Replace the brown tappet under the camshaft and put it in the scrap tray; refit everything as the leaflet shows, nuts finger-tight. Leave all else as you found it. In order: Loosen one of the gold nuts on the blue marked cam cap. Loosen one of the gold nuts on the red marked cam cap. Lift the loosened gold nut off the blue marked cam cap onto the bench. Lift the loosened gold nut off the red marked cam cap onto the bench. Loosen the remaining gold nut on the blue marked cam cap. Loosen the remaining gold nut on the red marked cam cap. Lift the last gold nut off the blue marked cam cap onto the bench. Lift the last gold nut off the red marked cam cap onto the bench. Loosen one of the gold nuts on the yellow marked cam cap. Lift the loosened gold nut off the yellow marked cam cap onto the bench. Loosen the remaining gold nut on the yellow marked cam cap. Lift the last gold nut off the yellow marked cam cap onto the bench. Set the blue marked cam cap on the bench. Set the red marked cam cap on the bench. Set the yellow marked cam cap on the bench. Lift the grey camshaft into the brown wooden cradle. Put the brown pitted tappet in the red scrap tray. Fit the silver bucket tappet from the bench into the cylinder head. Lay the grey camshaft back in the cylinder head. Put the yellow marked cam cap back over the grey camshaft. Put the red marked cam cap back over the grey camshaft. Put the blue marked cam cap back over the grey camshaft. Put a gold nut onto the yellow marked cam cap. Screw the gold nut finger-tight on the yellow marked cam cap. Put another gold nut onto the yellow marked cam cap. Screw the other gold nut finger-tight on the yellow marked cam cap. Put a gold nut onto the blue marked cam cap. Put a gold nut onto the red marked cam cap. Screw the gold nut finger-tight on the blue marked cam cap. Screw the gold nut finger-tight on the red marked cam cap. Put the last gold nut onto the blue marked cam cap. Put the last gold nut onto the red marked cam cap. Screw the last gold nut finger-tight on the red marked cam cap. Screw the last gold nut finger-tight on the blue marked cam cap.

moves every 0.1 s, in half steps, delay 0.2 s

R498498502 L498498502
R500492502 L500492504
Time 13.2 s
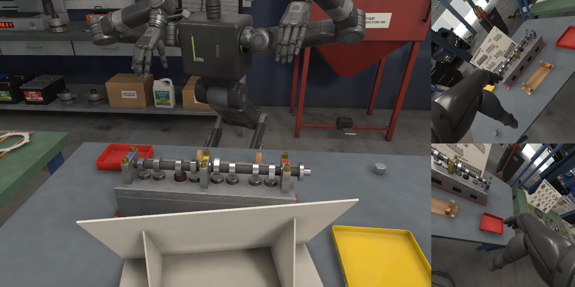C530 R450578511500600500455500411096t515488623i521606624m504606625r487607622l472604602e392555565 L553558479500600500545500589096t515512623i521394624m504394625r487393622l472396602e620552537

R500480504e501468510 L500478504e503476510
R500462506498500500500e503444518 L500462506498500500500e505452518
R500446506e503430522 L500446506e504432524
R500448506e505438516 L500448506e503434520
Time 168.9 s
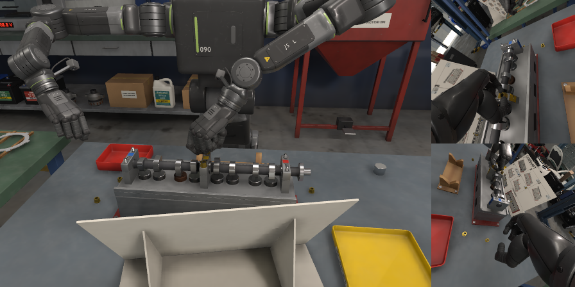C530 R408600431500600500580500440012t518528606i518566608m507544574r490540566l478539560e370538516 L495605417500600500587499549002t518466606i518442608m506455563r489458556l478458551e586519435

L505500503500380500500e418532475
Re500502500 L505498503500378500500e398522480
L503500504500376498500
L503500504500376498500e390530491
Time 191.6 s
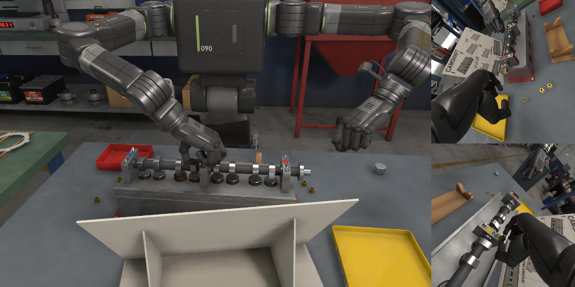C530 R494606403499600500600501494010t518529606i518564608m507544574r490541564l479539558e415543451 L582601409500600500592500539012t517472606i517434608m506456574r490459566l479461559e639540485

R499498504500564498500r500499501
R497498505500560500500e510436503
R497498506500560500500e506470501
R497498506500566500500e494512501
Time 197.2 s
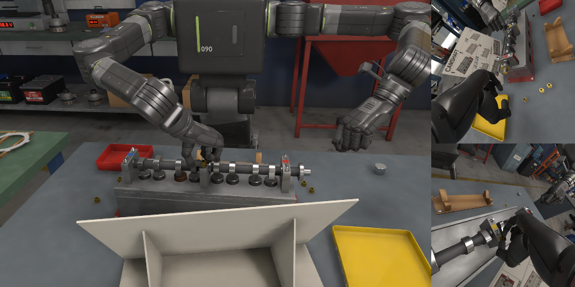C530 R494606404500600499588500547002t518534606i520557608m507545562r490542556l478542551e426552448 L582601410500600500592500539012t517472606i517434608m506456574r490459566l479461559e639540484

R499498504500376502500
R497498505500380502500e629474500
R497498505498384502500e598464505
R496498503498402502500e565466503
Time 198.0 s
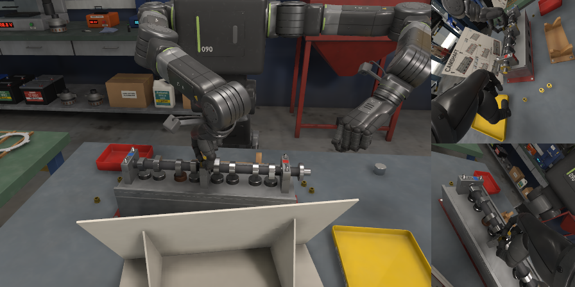C530 R494606405501600501461500592002t518534606i520557608m507545562r490542556l478542551e465544444 L582601410500600500592500539012t517472606i517434608m506456574r490459566l479461559e639540484

Rt501509496i500490494
R498498500498502502500t501504498i500496498
R498498500500506502500t500499500i501500500
R500498502500524500500i502501500
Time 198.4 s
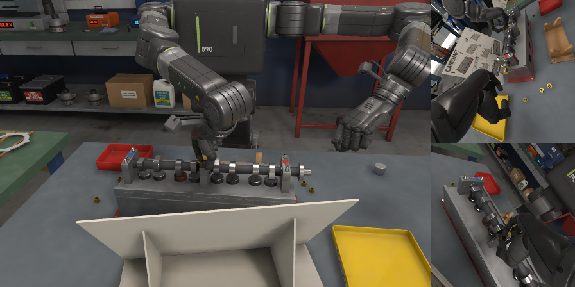C530 R494606405501600500461500592002t518534606i518558608m507545562r490542556l478542551e465544444 L582601410500600500592500539012t517472606i517434608m506456574r490459566l479461559e639540484

R500498502498546500500t500498500i501502500
R498498500498576500500t500497500i500502499
R498498500500602500500t500495500i500504499
R498498498500616500500t500497500i500503500
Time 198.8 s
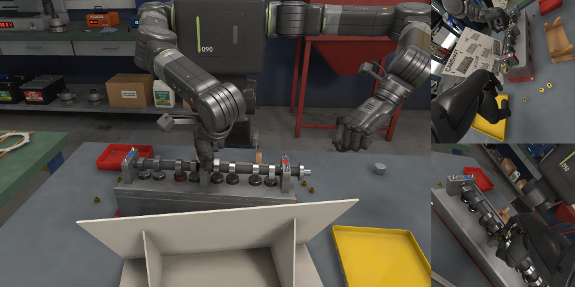C530 R495606404500600500481500598005t518533606i520560608m507545562r490542556l478542551e464545444 L583601409500600500592500539012t517472606i517434608m506456574r490459566l479461559e639540484

R496498499500622500500t500499500
R496496501500622498500i499502500m500499505r500500503l500499504e355504516
R496496501500622498500t499501500i498501500m500499506r500499504l500499503
R496496503500622498500m500500506r500498507l501498506e369488534
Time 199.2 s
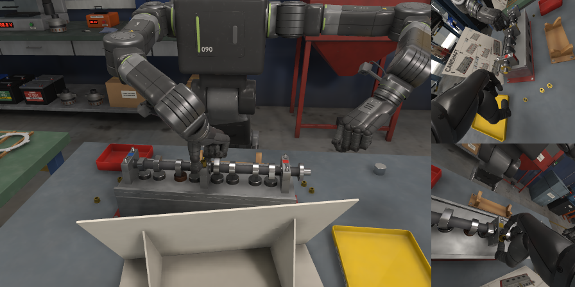C530 R494606403499600500557501582010t518529606i520563608m507545563r490542556l478542551e446548444 L582601409500600500592500539012t517472606i517434608m506456574r490459566l479461559e639540484

R496496503500620498500m499500506r500499504l500499503
R496496503497612496500i499500500m499500506r500500504e406464537
R496498503497598496500r500500502l500500502
R496498503498590498500r500500502
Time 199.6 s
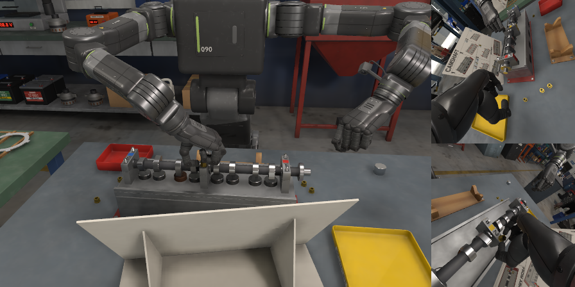C530 R494606403498600501599501515009t517530606i518564608m506544571r490541562l478540556e420546449 L582601410500600500592500539012t517472606i517434608m506456574r490459566l479461559e639540485

R498498502500576498500r500500502e484428512
R499496504500566498500l501500502
R497496505500558500500r500499502
R497498505500558500500e512458500
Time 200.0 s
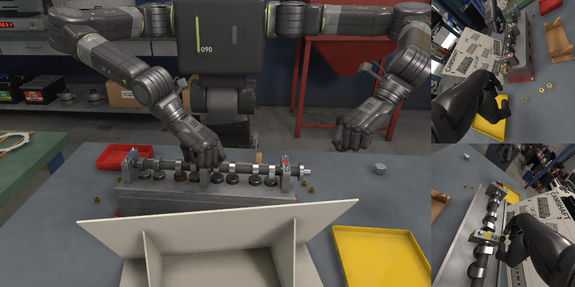C530 R493606403500600500591500458009t517530606i518565608m506544574r490541565l478539558e411534454 L582601409500600500592500539012t517472606i517434608m506456574r490459566l479461559e639540485

R497500505500562500500e498504500
R497500505500570500500e490544497
R496496501500574500500e493566495
R496496501498584500500
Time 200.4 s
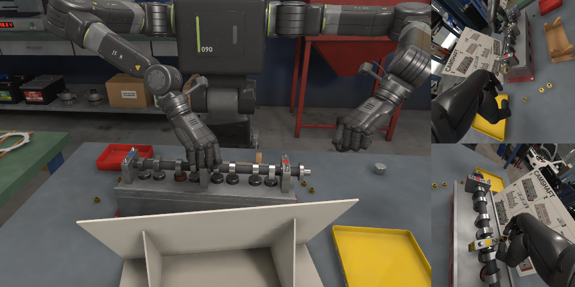C530 R493606404499600501566501425009t517530606i518565608m506544574r490540566l479539559e412526454 L583601409500600500592500539012t517472606i517434608m506456574r490459566l479461559e639540484

R498496502498602500500
R501498504498616500500
R501498504498622500500
R499500504500624502500e602520464
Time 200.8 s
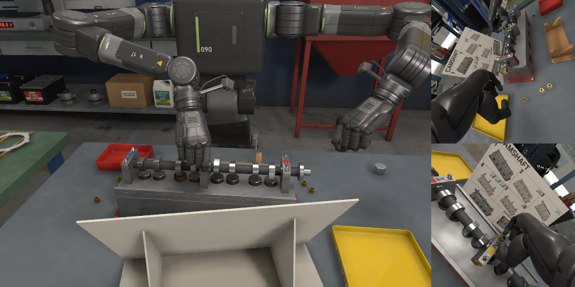C530 R493606404500600501511500401009t517530606i518565608m506544574r490540566l479539559e414536452 L582601409500600500592500539012t517472606i517434608m506456574r490459566l479461559e639540484

R499498506500622502500e607510469
R499498506500622502500e606512477
R499500506502622502500e603508484
R501498506502622500500
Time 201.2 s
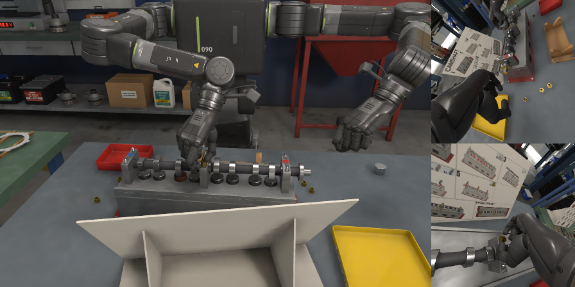C530 R493606404501600499433500425009t517530606i518565608m506544574r490540566l479539559e432540445 L583601409500600500592500539012t517472606i517434608m506456574r490459566l479461559e639540484

R503498506502624502500e587528498
R503498506502598502500e569516501
R501498504500552502500
hold
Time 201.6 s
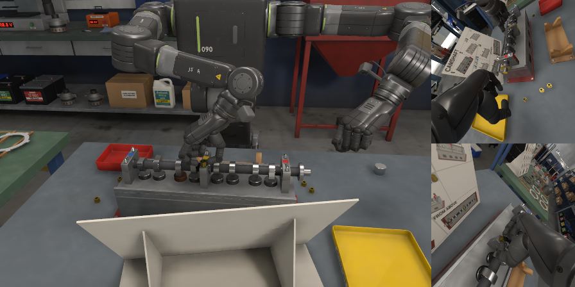C530 R493606405500600500400500499009t517530606i518565608m506544574r490540566l479539559e450544443 L582601409500600500592500539012t517472606i517434608m506456574r490459566l479461559e639540484

hold
R496498503500498498500
R498498502
hold
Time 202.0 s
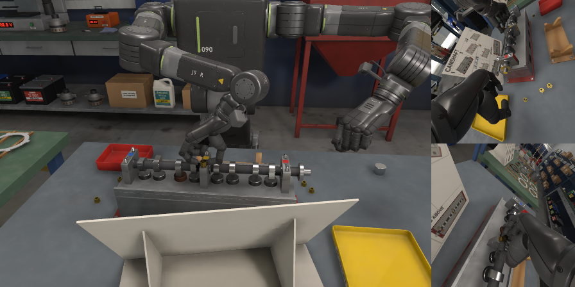C530 R493606405499600500401499513009t517530606i518565608m506544574r490540566l479539559e455544443 L582601410500600500592500539012t517472606i517434608m506456574r490459566l479461559e639540484

hold
hold
Rt500505501i501495500
hold
Rt500504500i500495500
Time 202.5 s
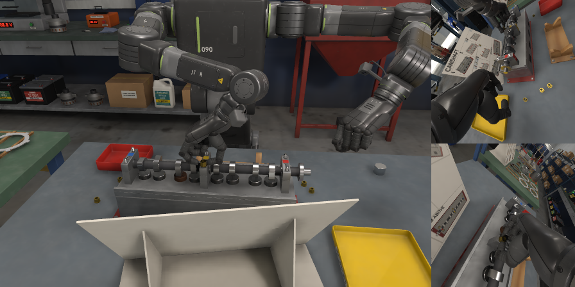C530 R493606405500600500401500512009t517530606i518565608m506544574r490540566l479539559e454544443 L582601409500600500592500539012t517472606i517434608m506456574r490459566l479461559e639540484

Rt500498500i500494500
Rt500497499
Rt500499499i500498499
Rt501505497i501495496m500500498r500501498l500500498
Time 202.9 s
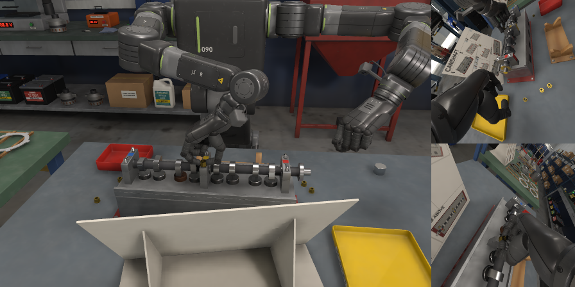C530 R493606405500600500401500512003t517533607i518560609m506544574r490540566l479539559e454544443 L582601409500600500592500539012t517472606i517434608m506456574r490459566l479461559e639540484

Rt501509496i502492494m500500497r500500497
R498498502500486500500t501510495i502491494l501500497
R498498502500462500500t501510496i502489495m500500497r500500497
R496498501500432500500m500500497r500500497l501500498e464492499
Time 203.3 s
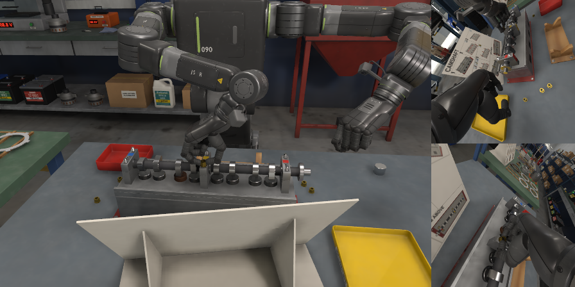C530 R493606405500600500401500512002t518533606i518558608m506544572r490540565l479540558e454544443 L582601409500600500592500539012t517472606i517434608m506456574r490459566l479461559e639540484

R496498501500404500500i502489494m500500497l500500498
R496500499500386500500m500500497r500500497l500500498
R496500499500378500500
R496500499500380500500t501510495m500500497r500500497l500500498e411466516
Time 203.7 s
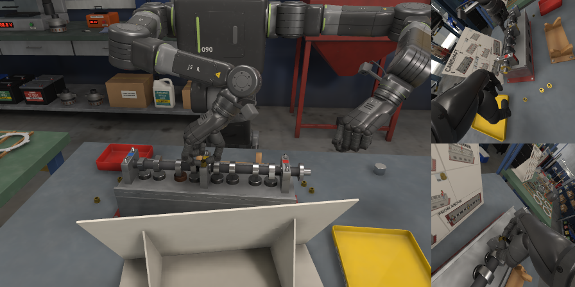C530 R493606405500600500404500471002t518534606i518557608m506544568r491540562l479540556e447542443 L582601410500600500592500539012t517472606i517434608m506456574r490459566l479461559e639540484

R496500499500378500500
R498500498500378500500m500500497r499501498l500501498
R498500498500378498500e406488535
R498500498500384498500 Le500498498
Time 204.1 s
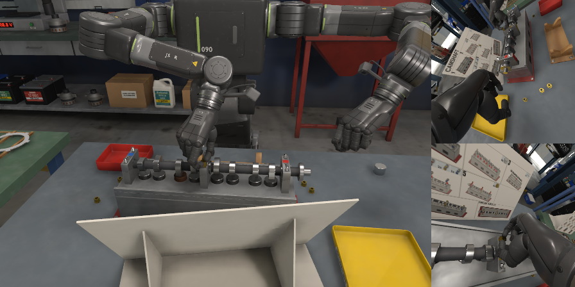C530 R493606404499600500457500410002t518534606i518557608m506544565r491540559l479540553e429536446 L582601410500600500592500539012t517472606i517434608m506456574r490459566l479461559e639540484

R498500500500394498500m500501499r500501499l500501499
R498500500500402500500
R498500500500414498500
R498500500500426498500t500510495r500501499
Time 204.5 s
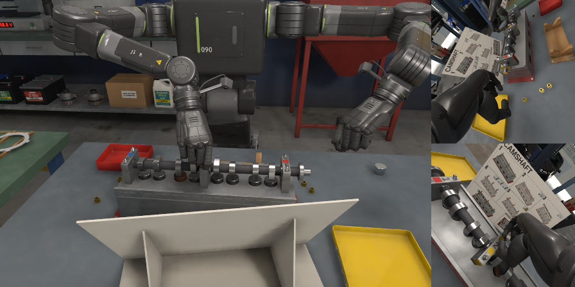C530 R493606404499600500534500406002t518534606i518557608m506544563r490541557l479541552e413533453 L582600409500600500592500539012t517472606i517434608m506456574r490459566l479461559e639540484

R498500500500434498500
R500500500500436500500
R500498500500432500500e499566496
R500498500502430500500
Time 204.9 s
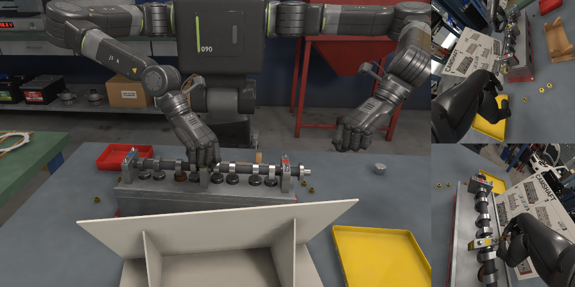C530 R493606403500600500578500437002t518534606i518558608m506545563r490542556l478541551e409532455 L582601409500600500592500539012t517472606i517434608m506456574r490459566l479461559e639540484

R498500500502426498500
R500498500500416500500
R500498500500404500500
R500498502502392500500
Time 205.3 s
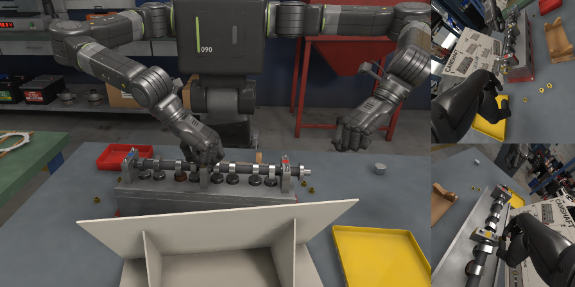C530 R494606403499600500598501480002t518534606i518558608m506545563r490542556l478541551e411544454 L582601410500600500592500539012t517472606i517434608m506456574r490459566l479461559e639540484

R500500502502384500500e615514458
R500500502502380500500
R500498502500378500500
R499498504500376500500
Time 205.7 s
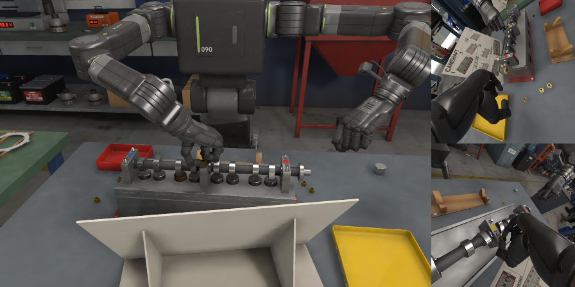C530 R494606404500600499592501539002t518534606i518558608m506545563r490542556l478541551e426550448 L582601410500600500592500539012t517472606i517434608m506456574r490459566l479461559e639540484

R499498504500378502500
R499498504501380504500e632478502
R497498505501384504500e604468504
R496498503500406502500
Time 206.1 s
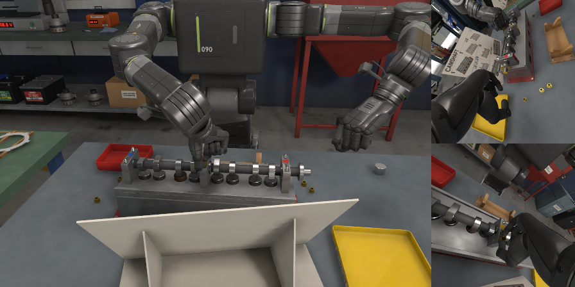C530 R494606404501600499523501597002t518534606i518558608m506545563r490542556l478541551e452549444 L582601410500600500592500539012t517472606i517434608m506456574r490459566l479461559e639540484

R496498503500448502500
R498498502500482502500e518490502
hold
hold
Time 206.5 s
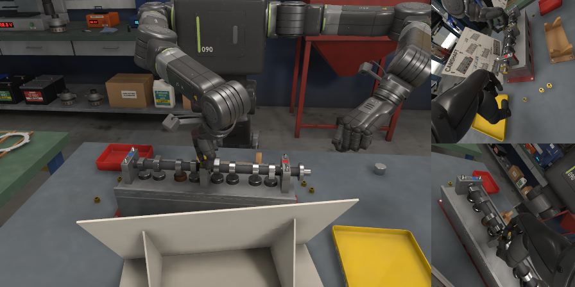C530 R494605405501600500462500593002t518534606i518558608m506545563r490542556l478541551e464544444 L582601410500600500592500539012t517472606i517434608m506456574r490459566l479461559e639540484

hold
R498498500500504500500t500508496i502491495r500501499
R498498500500510500500t500503499i501496499r500501500
R500498500500528500500t500499500i500501500r500499500
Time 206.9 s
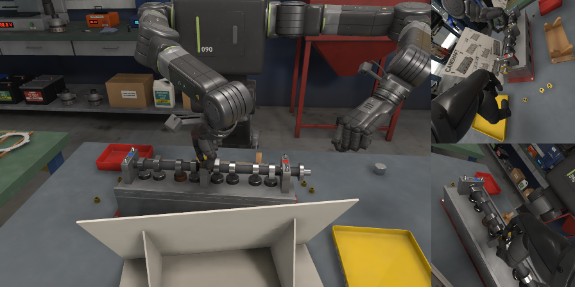C530 R494605405500600500461500592002t518534606i518558608m506545563r490542556l478541551e466543444 L582601410500600500592500539012t517472606i517434608m506456574r490459566l479461559e639540484

R500498500500550502500t500498500r500499500
R500500500500582500500t500497500i499502499
R498500500500606500500t500497500i499502499
R496498499500620500500t500497500i499503499
